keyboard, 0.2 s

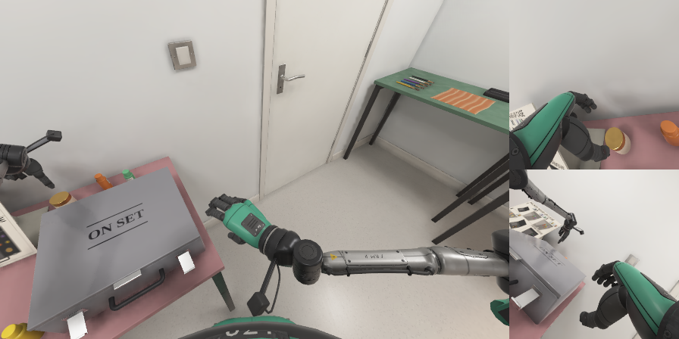R -80 434 233, -52 75 41, -60 -66 45, 64, tips 15 7 124, 21 87 125, 4 87 125, -12 88 122, -27 89 109. L -666 452 400, -16 98 10, 85 19 -49, 74, tips 15 -2 124, 24 -91 125, 6 -91 125, -10 -40 67, -22 -39 60. Base. Head -3 44. Camera 610, 0 72 69, 100 0 0

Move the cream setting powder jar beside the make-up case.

L> a8 f34 w2 q2 j1
